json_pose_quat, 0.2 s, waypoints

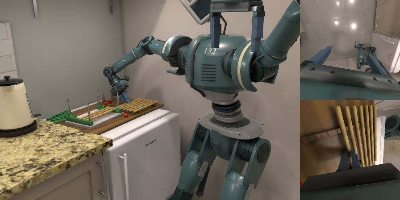R 104 -626 34, -20 55 -81, -27 76 59, 11. L 389 412 454, 0 0 -100, 0 -100 0, 110. Base. Camera 960 920 535, -53 -81 -27, -83 56 -4
{"right": {"position": [0.104, -0.626, 0.034], "rotation": [0.054, 0.160, -0.937, -0.305], "gripper": 0.011}, "left": {"position": [0.389, 0.412, 0.454], "rotation": [0.000, 1.000, 0.000, 0.000], "gripper": 0.110}, "base": [0.000, 0.000, 0.000]}

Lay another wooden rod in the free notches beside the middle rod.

{"right": {"position": [0.105, -0.626, 0.048], "rotation": [0.053, 0.161, -0.938, -0.303], "gripper": 0.007}}
